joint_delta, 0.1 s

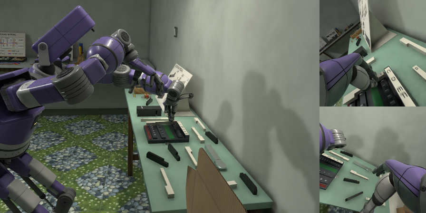R joints 139 34 -74 103 -105 98 -114, 537 -79 1124, 0 0 -100, 100 0 0, 96, tips 15 -12 123, 24 105 124, 6 106 125, -10 40 66. L joints 124 10 -110 33 77 -102 122, 662 246 890, 0 0 -100, 21 -98 0, 0, tips 15 -41 124, 24 -50 125, 6 -50 125, -10 -42 60. Torso joints 352. Base. Camera 611 -1131 1415, -1 95 -32, 100 3 5

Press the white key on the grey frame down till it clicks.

R500499500500500501501500t500500500i499500500m500500500r500500500 L519555508618503479560500t500497499i499502499m500501499r500500499
